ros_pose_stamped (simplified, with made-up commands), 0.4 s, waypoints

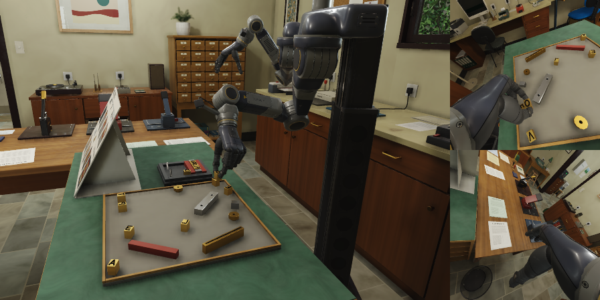R 340 -402 312, 0 0 -100, 97 -26 0, 96, tips 15 -12 123, 21 106 124, 4 106 125, -13 107 122, -28 104 102. L 344 275 80, 30 14 -95, 54 -84 5, 8, tips 15 -30 124, 15 -61 126, 6 -44 65, -10 -41 58, -22 -40 53. Base. Camera 297 1156 446, 3 -95 -32, -100 -4 2
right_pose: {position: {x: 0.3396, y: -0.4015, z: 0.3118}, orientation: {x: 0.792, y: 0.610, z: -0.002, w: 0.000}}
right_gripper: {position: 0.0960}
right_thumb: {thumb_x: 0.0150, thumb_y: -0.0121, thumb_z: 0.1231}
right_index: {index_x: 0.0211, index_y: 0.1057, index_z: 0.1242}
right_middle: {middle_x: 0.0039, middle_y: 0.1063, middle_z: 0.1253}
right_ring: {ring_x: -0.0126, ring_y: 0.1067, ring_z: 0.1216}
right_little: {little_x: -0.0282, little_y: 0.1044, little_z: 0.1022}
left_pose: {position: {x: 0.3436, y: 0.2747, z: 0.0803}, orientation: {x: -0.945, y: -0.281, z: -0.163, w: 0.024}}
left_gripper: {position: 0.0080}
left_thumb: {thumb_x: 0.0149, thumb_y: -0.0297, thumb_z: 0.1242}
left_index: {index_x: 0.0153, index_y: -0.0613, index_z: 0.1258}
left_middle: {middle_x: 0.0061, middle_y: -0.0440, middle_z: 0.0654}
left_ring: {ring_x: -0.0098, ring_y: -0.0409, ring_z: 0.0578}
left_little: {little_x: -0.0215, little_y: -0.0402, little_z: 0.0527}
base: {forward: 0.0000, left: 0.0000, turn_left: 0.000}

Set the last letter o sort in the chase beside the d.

right_pose: {position: {x: 0.3399, y: -0.4012, z: 0.3118}, orientation: {x: 0.792, y: 0.610, z: -0.003, w: 0.001}}
right_thumb: {thumb_x: 0.0149, thumb_y: -0.0120, thumb_z: 0.1231}
left_pose: {position: {x: 0.3973, y: 0.2198, z: 0.0802}, orientation: {x: -0.981, y: 0.090, z: -0.156, w: -0.071}}
left_gripper: {position: 0.0000}
left_thumb: {thumb_x: 0.0161, thumb_y: -0.0443, thumb_z: 0.1202}
left_index: {index_x: 0.0174, index_y: -0.0466, index_z: 0.1209}
left_middle: {middle_x: 0.0061, middle_y: -0.0445, middle_z: 0.0627}
left_ring: {ring_x: -0.0098, ring_y: -0.0418, ring_z: 0.0560}
left_little: {little_x: -0.0214, little_y: -0.0407, little_z: 0.0516}
base: {forward: -0.0001, left: 0.0001, turn_left: 0.000}
